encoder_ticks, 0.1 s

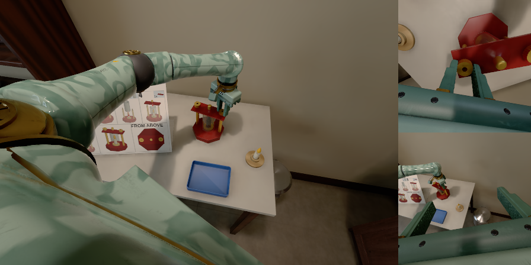R joints 86 67 -30 129 -106 92 -10, 375 -202 1448, 62 60 -50, 74 -67 11, 110. L joints 70 33 -81 63 103 -94 45, 551 266 963, 0 0 -100, 23 97 0, 26. Torso joints 459. Base. Head 37 53. Camera 91 44 1487, 48 36 -80, 60 -80 0
3030,2806,1708,3520,838,3094,1931,110,2843,2419,1130,2768,3215,978,2565,26,459,0,0,2048,2464,2653

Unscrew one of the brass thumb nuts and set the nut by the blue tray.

3030,2806,1708,3521,838,3095,1931,110,2859,2422,1098,2769,3230,995,2871,0,459,0,0,2048,2463,2653
